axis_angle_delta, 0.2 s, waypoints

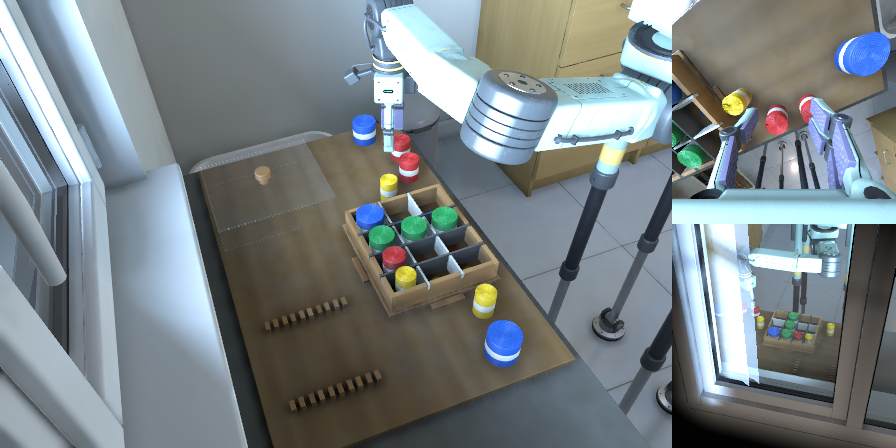R 548 -294 114, 0 0 -100, -51 -86 0, 66. Base. Camera 950 540 781, -22 -68 -70, -93 37 -7

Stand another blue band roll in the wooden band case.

position: 0.1 -5.6 0.0; rotation: -0.23 0.08 0.97 2.1
base: 0.0 0.0 0.0
